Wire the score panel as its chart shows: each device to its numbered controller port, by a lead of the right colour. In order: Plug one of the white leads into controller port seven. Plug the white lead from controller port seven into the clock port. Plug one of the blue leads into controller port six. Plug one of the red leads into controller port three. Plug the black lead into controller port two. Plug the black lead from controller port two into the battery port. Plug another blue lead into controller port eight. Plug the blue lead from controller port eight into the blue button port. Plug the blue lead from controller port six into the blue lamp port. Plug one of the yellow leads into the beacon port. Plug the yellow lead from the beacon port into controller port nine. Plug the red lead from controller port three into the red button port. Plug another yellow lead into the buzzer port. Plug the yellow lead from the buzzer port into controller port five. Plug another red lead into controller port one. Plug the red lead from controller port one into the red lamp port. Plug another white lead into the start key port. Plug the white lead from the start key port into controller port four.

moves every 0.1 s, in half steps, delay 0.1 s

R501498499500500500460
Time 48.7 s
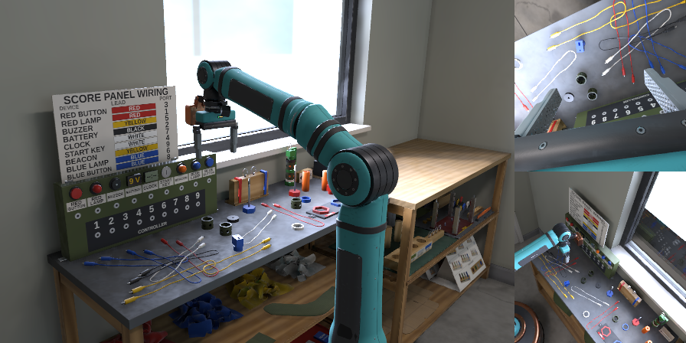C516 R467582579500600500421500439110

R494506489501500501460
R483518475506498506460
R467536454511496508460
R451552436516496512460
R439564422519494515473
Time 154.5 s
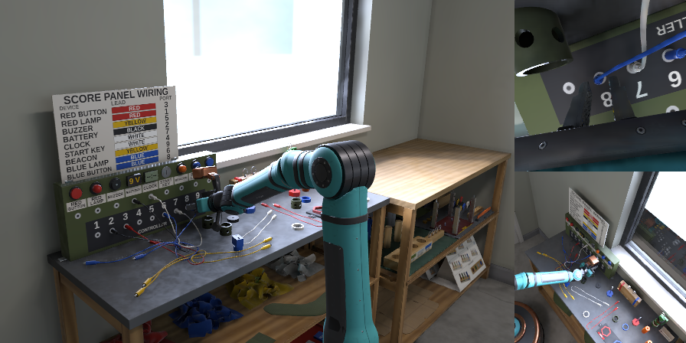C516 R439644635430535562432490428025

R558414397499480496500
R552408389498476493500
R529410378497470492500
R505422368497466489500
R475442362497462489500
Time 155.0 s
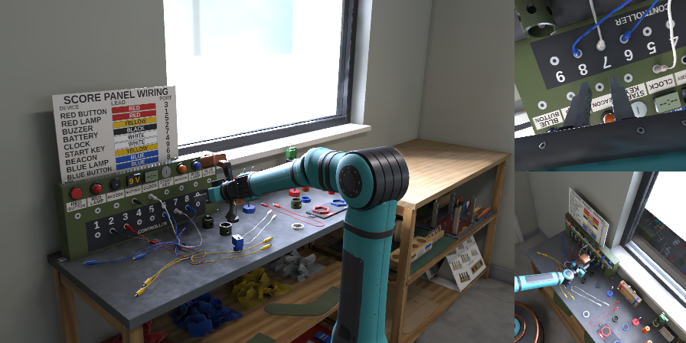C516 R447629615422538550443491418025

R448460358498460487500
R426480361498460487500
R410494366500462489500
R400506370498462490500
R395512376500464492500
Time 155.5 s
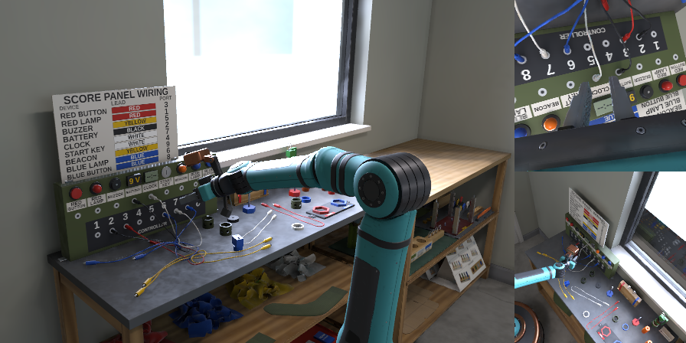C516 R435625590416545530463495407025

R391518380500464492500
R387524384500466492500
R382532391500464492500
R378538399500464492500
R376548410503462491500
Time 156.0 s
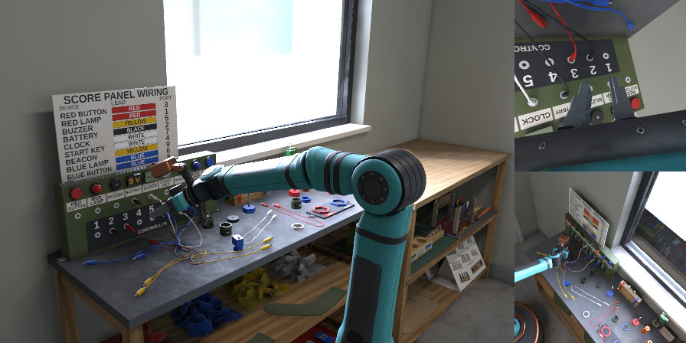C516 R414629570414550512484497401025

R372556423503462491500
R369566440503462491500
R369574457503462491500
R379576475504464493500
R397574492503468494500
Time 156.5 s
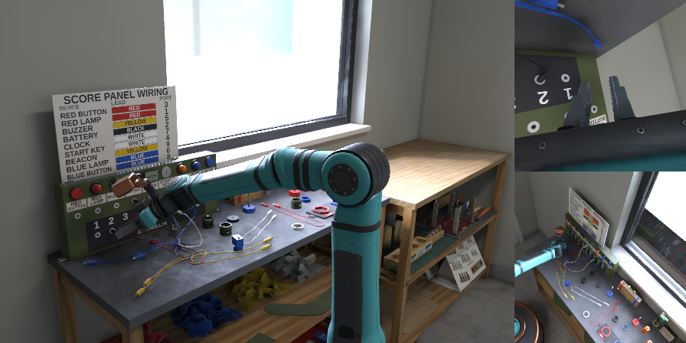C516 R393640559417555495505499400025

R421560501503476497500
R446544506501484499500
R470524505
hold
R496502501500498500500
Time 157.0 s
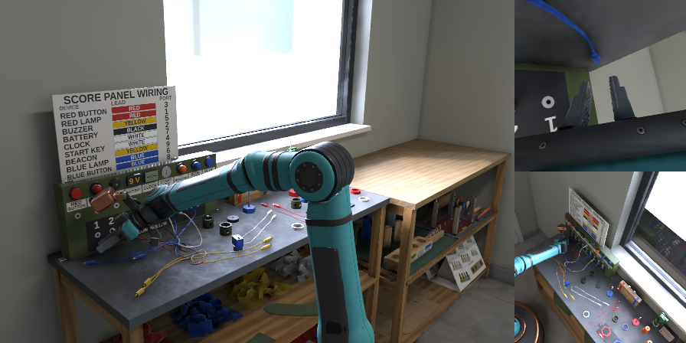C516 R380650559419557485518500402025

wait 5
R503496500
hold
hold
R489508497
R474522495500502500500
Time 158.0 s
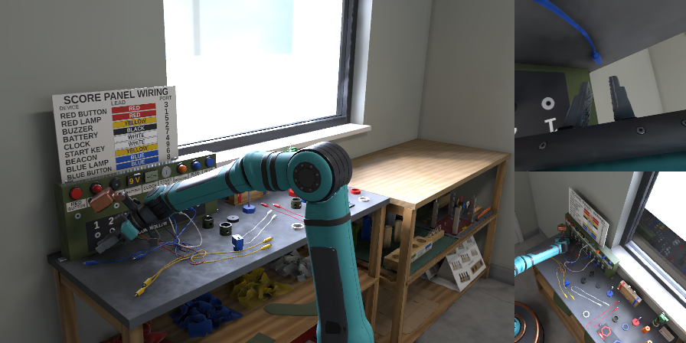C516 R379650560420557485519500402025

R466540492
R469554492500504500500
R479550493
R490540496
R496524499
